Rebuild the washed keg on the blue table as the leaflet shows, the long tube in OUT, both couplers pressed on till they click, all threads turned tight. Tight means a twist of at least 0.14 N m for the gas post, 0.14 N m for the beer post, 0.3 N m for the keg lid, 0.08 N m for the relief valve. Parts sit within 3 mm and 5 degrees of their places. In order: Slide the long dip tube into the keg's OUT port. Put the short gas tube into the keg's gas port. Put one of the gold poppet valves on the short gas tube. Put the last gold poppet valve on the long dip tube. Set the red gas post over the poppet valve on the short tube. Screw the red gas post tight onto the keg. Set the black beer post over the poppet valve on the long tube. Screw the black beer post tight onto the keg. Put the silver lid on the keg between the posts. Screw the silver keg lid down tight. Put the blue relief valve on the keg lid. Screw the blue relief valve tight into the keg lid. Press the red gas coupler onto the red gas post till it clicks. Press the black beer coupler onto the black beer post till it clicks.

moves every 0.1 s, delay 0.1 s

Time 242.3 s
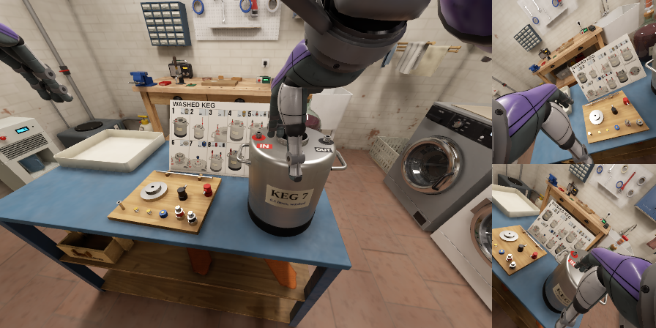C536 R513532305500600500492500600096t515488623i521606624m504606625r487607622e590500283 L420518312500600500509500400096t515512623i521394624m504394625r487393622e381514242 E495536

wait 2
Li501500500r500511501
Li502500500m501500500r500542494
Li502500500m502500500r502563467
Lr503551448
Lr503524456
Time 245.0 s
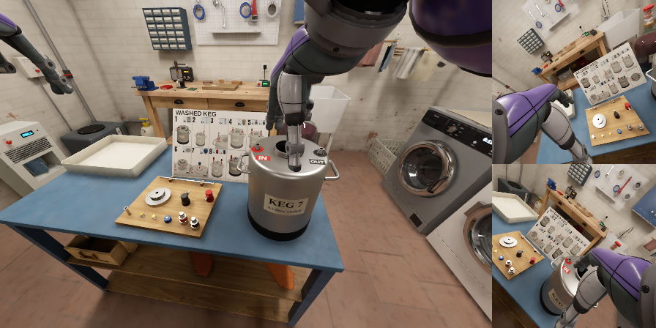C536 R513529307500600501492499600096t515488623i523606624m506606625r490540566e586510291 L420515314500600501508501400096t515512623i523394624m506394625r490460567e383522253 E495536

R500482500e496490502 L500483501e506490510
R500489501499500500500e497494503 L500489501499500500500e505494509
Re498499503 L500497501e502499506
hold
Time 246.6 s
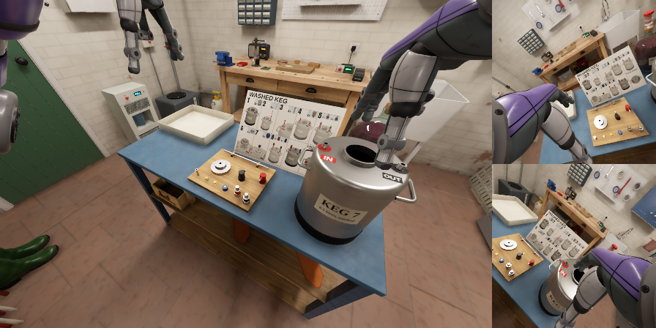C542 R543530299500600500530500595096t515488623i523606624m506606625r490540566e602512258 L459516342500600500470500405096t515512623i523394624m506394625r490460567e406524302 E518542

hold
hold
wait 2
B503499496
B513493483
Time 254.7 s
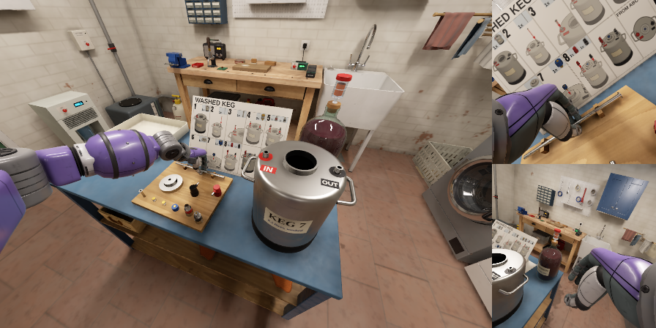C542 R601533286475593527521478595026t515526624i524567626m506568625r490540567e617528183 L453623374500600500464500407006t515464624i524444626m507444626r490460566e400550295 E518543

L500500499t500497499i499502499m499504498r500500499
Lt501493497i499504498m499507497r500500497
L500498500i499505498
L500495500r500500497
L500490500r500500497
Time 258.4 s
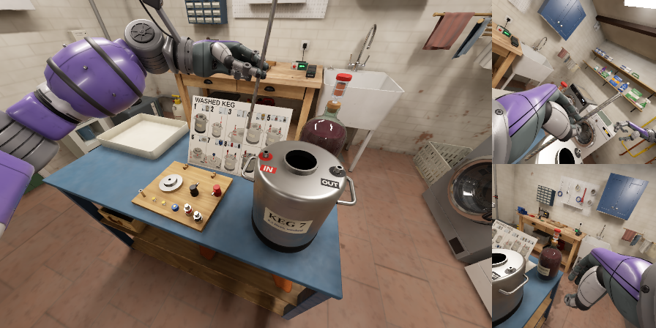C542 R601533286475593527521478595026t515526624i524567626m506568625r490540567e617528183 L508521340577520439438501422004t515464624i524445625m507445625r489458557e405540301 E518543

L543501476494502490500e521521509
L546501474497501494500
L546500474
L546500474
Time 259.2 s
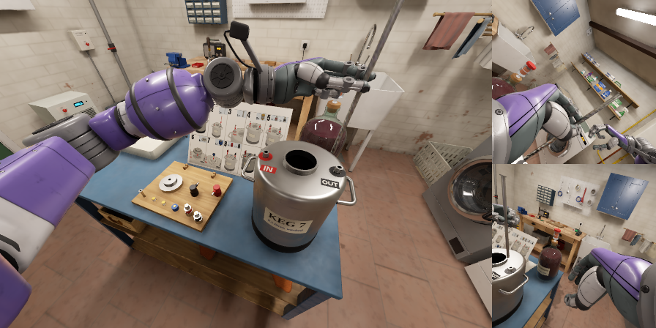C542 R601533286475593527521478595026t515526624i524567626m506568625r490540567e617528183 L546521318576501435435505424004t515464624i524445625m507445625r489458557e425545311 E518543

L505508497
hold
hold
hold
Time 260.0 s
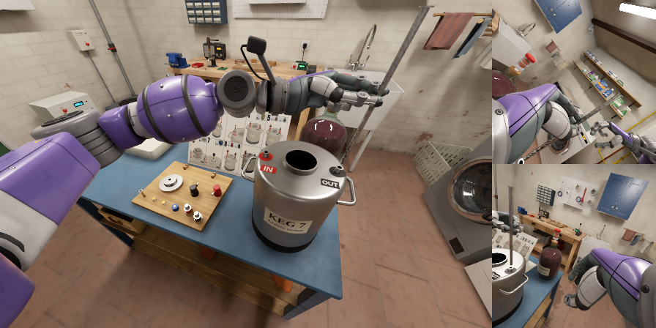C542 R601533286475593527521478595026t515526624i524567626m506568625r490540567e617528183 L550526316576502435435501424004t515464624i524445625m507445625r489458557e426543312 E518543

L500503501
L500502500500500501500
hold
hold
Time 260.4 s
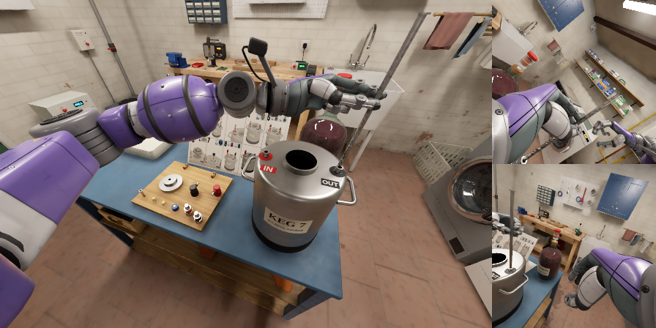C542 R601533286475593527521478595026t515526624i524567626m506568625r490540567e617528183 L550527317576503435435500424004t515464624i524445625m507445625r489458557e426543312 E518543

hold
L501501499
L501503499
L501504499
L500504500
L500505500
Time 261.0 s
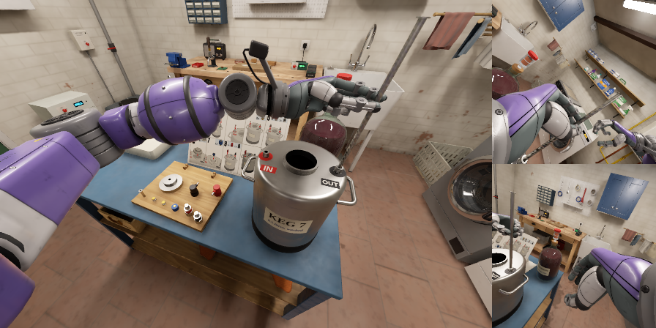C542 R601533286475593527521478595026t515526624i524567626m506568625r490540567e617528183 L550528316576503435435500424004t515464624i524445625m507445625r489458557e427543312 E518543

hold
Lt501492498m499503499r500499500
hold
hold
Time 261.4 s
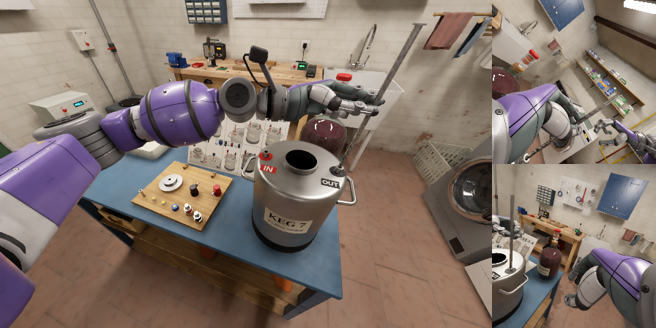C542 R601533286475593527521478595026t515526624i524567626m506568625r490540567e617528183 L550529316576503435435500424004t515464624i524445625m507445625r489458557e427544312 E518543

R493491504498500499500 L500506500
R485480509496500497500 L499512500
R477470515495499495500 L499515501
R472464518494499494500 L500515501
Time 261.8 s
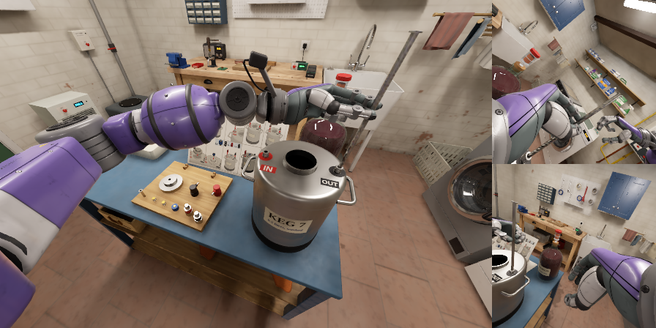C542 R598529287477594524520480596026t515526624i524567626m506568625r490540567e619527190 L550532316576503435435500424004t515464624i524445625m506445626r489457557e426546312 E518543

R469461519494499494500e502481568 L500515500
R466462520494499494500e494472565 L500515500
R462465522494499493500 L499515499
R459471525493499493500 L499514500
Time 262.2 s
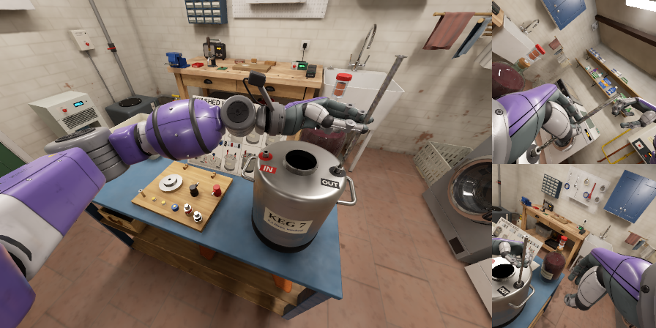C542 R583511296486598514517488598026t515526624i524567626m506568625r490540567e618516225 L550539316576503435435500424004t515464624i524445625m506445626r489457557e427553310 E518543

R456480527493499494500e474465552 L500508500
R454489528494499494500e471465542
R452497528494499493500e468469539
R454505527495499494500
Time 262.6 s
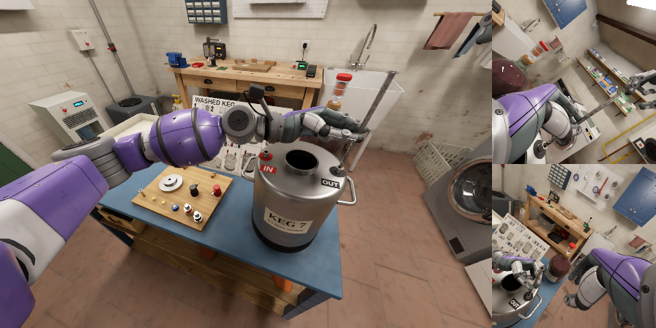C542 R567504306494600505515496599026t515526624i524567626m506568625r490540567e609505241 L550542316576503435435500424004t515464624i524445625m506445626r489457557e427555309 E518543

R466518521
R480529513
R492528505500500500500
R497522501
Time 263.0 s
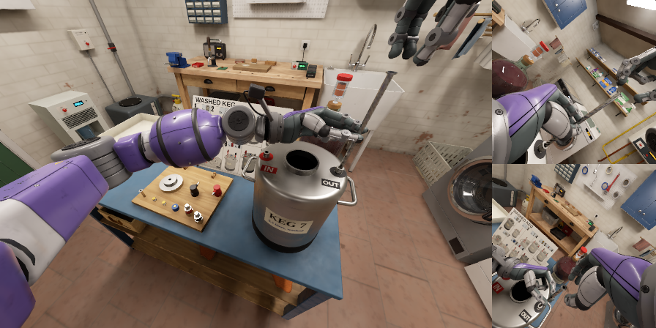C542 R551512315500600500514500599026t515526624i524567626m506568625r490540567e601503253 L550542316576503435435500424004t515464624i524445625m506445626r489457557e427555309 E518543

R500512500
hold
hold
Rt500503500i500496500m500497500
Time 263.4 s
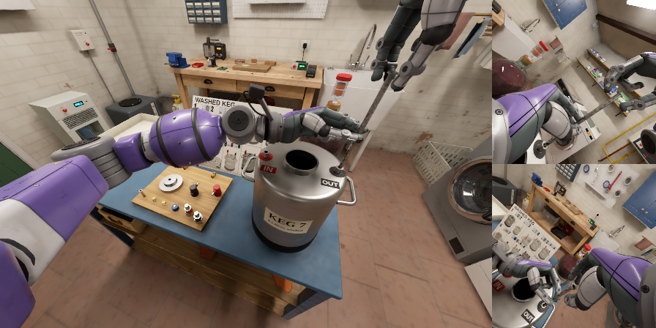C542 R551517315500600500514500599026t515526624i524567626m506568625r490540567e602505253 L550542316576503435435500424004t515464624i524445625m506445626r489457557e427555310 E518543

Rt500505500i500494500m500495500
Rt500505500i500494500m500495500
Rt500504500i500494500m500495500 Lt500492498m500503499
Rt500504500i500494500m500495500
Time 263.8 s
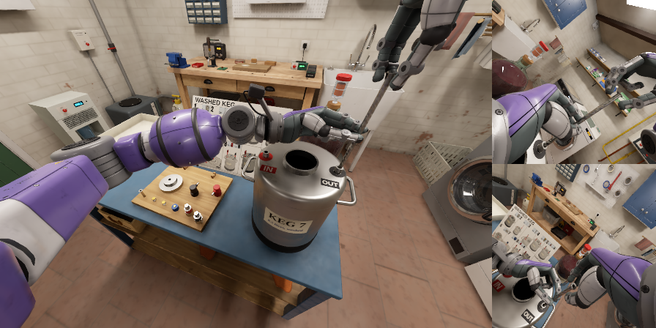C542 R551517315500600500514500599017t515530624i524562626m506563625r490540567e602505253 L550542316576503435435500424004t515464624i524445625m506445626r489457557e427555310 E518543

Rt500504500i500494500m500495500
Rt500504500i500493500m500495500
Rt500504500i500493500m500495500
Rt500504500m500494500
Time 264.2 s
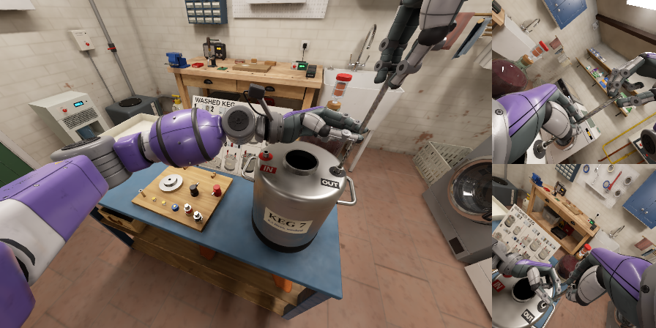C542 R551517315500600500514500599006t515535624i524555626m506557626r490540567e602505253 L550542316576503435435500424004t515463624i524445625m506445626r489457557e427555310 E518543

Rt499500500i499497499m500494500
Rt501504498i499496498m500499498r500500499
Rt501505498r500500497
Rt501507498i499496499m500500499
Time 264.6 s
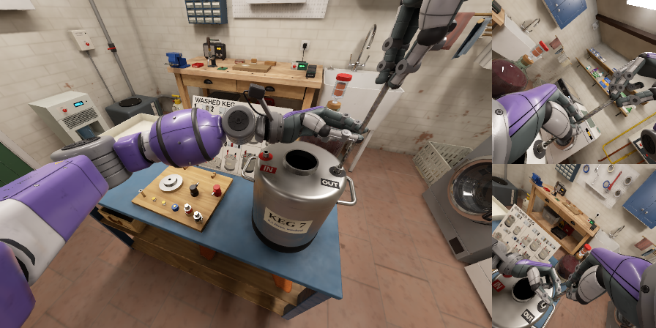C542 R551517315500600500514500599001t515535625i524551626m506552625r490540566e602505253 L550542316576503435435500424004t515463624i524445625m506445626r489457557e427555310 E518543

Rr500500497
Rt501505499r500500497
Ri499495498r500501498
Rr500501498
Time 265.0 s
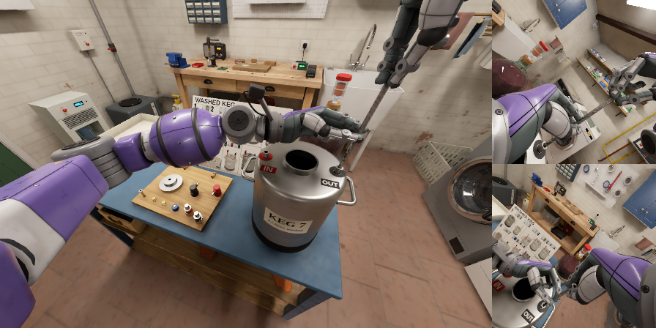C542 R551517315500600500514500599000t515537624i524551626m506553625r490540563e602505253 L550542316576503435435500424004t515463624i524444625m506445626r489457557e427555310 E518543

Rt502506498m500498499r500501498 Lt500494498i499503499m500503499
Lt500498500i500501500m500501500
Lt500501500i500499500m500499500
Lt500501500i500499500m500499500
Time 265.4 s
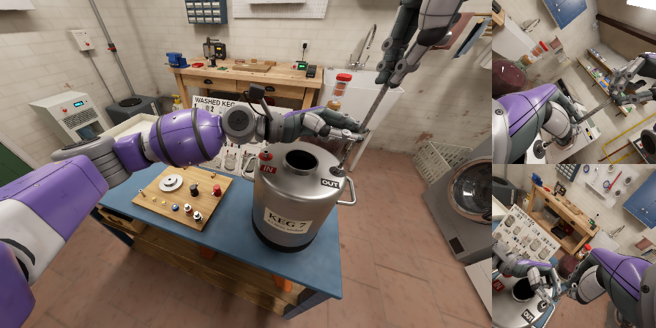C542 R551517315500600500514500599000t515538624i525550626m506552625r490541560e602505253 L550542316576503435435500424006t515464625i524444626m506444626r489457557e427555310 E518543

Lt500502500i500498500m500498500
Lt500503500i500497500m500497500
Lt500506500i500494500m500493500r500501501
Lt500507500i500492500m500491499r500502504
Lt500505500i500494500m500494499r500501505
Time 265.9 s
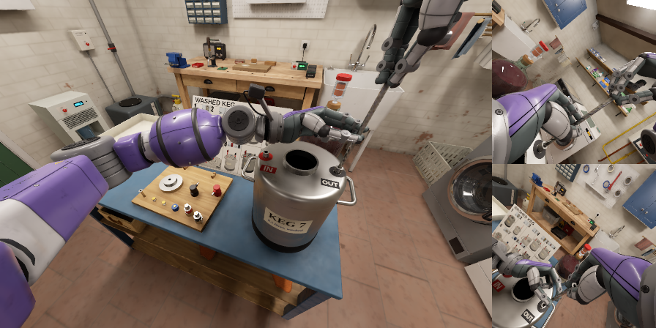C542 R551517315500600500514500599000t515538624i525550626m506552625r490541560e602505253 L550542316576503435435500424013t515468625i524440626m506440626r489457557e427555310 E518543

Lr500501506
Lr501501505
hold
L498500501r500501502
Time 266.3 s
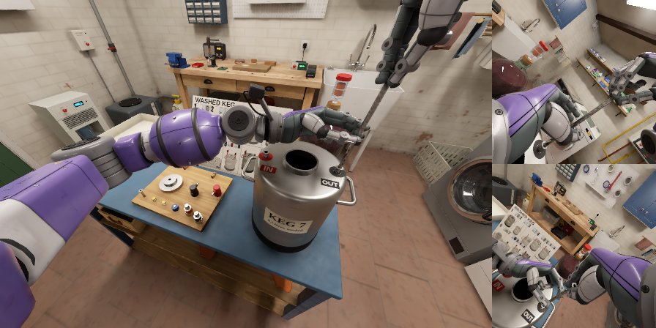C542 R551517315500600500514500599000t515538624i525550626m506552625r490541560e602505253 L550542316576503435435500424023t515472625i524434626m506434625r490459564e427555310 E518543

L490498508r500500501
L481496516
L470495521
R500501500t502506499i498495499m500499500r500500499 L461494523e478503489
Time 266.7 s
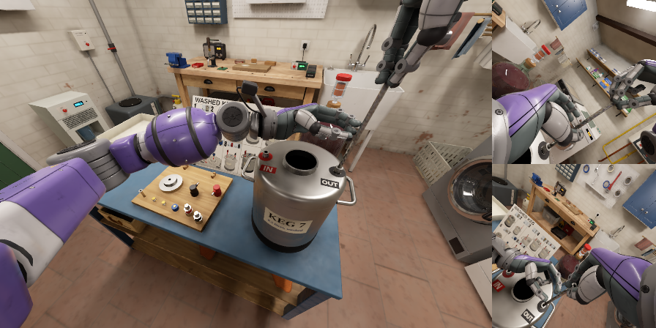C542 R551517315500600500514500599000t515538624i525550626m506552625r490541560e602505253 L546541320576503435435500424024t515472625i524434626m506434625r490460566e424556308 E518543

R499508500 L454494520501500502500e471496487
R499517500 L450495515503500504500e467491485
R500523500 L448496509506499508500
R500525500 L447495506508499512500
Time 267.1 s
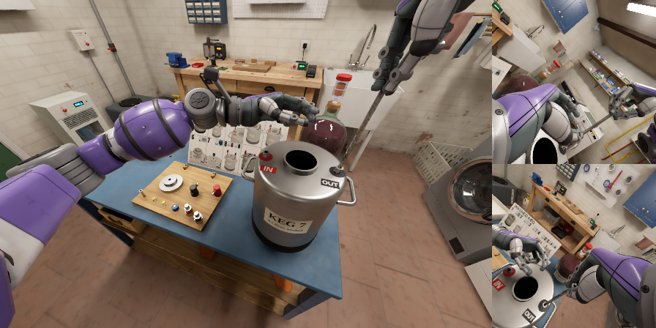C542 R551520315500600500514500599000t515538624i525551626m506552625r490541559e603507253 L527539328576506436436500423024t515472625i524434626m506434625r490460566e412555302 E518543

R500525499 L449495503509499513500
R500527500 L448496503509499513500
R499526500 L449499504509499513500
R500526500 L448502505510499514500
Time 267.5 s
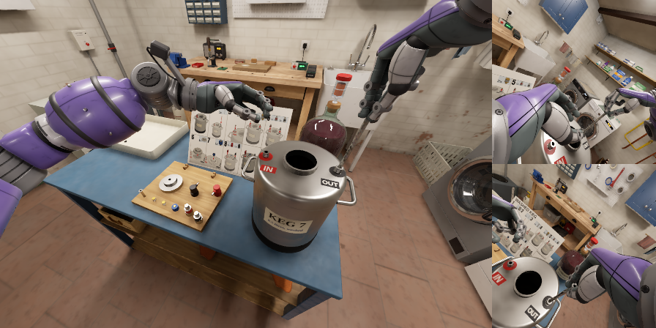C542 R551532315500600500514500599000t515538624i525551626m506552625r490541559e606513252 L504538330575528440438498422024t515472625i524434626m506434625r490460566e397546293 E518543

R500526500 L449505505510499514500
R500526500 L450508505510499514500
R499526500 L451513505509499514500
R499527499 L451517505509499514500
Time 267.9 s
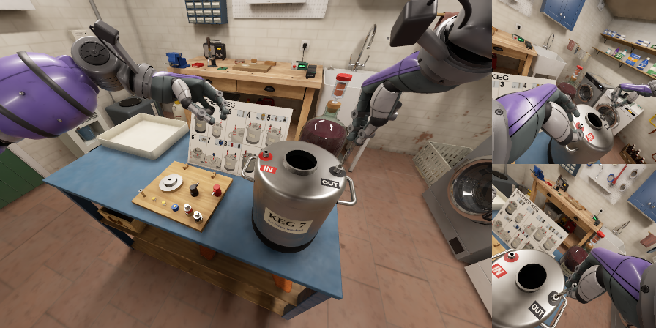C542 R551543315500600500514500599000t515538624i525551626m506552625r490541559e608518252 L481541332568551447440497420024t515472625i524434626m506434625r490460566e388538283 E518543

R500527500 L453520505509499514500
R500526500 L455524505510498514500
R500520500 L459526505510498513500
R500516500t502504499i498496499m500499500 L459529505509499513500
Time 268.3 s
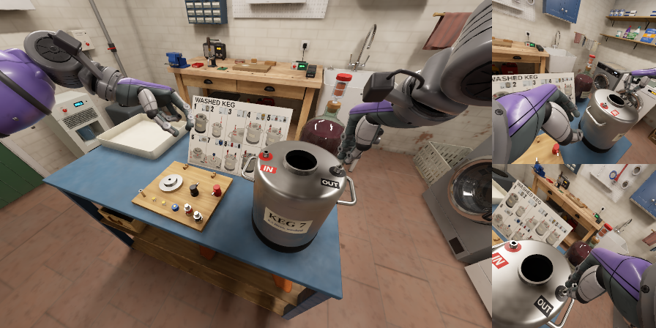C542 R551555315500600500514500599000t515538624i525551626m506552625r490541559e609525251 L460550335556571458443496418024t515472625i524434626m506434625r490460566e381532273 E518543

R500509500t501501500i499499500 L459530506509499514500
Rt500499500i500500499m500501500 L460531506509499514500e493491482
Rt500499500i500501500m500502500 L461530505510498514500e495492484
Rt500498500i500502500m500503500 L460530505510498514500
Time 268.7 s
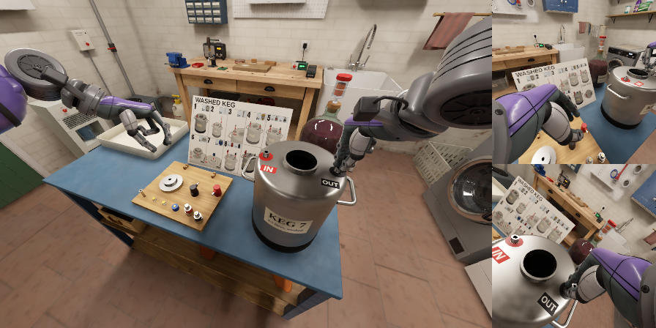C542 R551559315500600500514500599000t515537625i524552626m506552625r490541559e610527251 L441564338541586470445497416024t515472625i524434626m506434625r490460566e378527265 E518543

Rt500498500i500502500m500504501 L461531504509499514500
Rt500494500i500507500m500508501r500500501 L461532505509499514500
Rt500492500i501516500m500513501r500499504 L461533505510498514500
Rt500495500i500515499m500509500r500499505 L463533505510498513500
